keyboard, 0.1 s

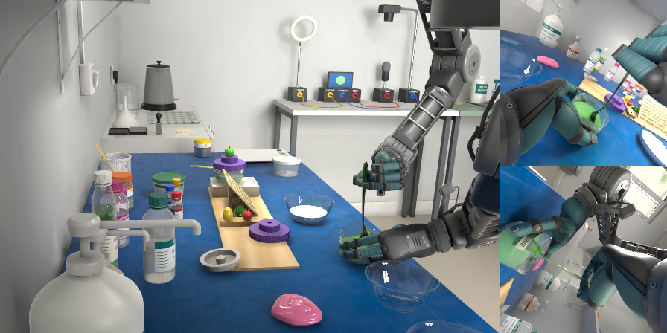R 225 280 968, -86 4 -52, 51 -7 -86, 0, tips 18 39 105, 20 50 106, 7 45 63, -10 43 56. L 238 408 965, -59 46 67, 75 2 66, 71, tips 15 -6 124, 24 -91 125, 6 -91 125, -10 -43 56. Base. Camera 433, 1 25 97, 100 -3 0

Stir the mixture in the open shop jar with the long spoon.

R> a4 s11 L> x15
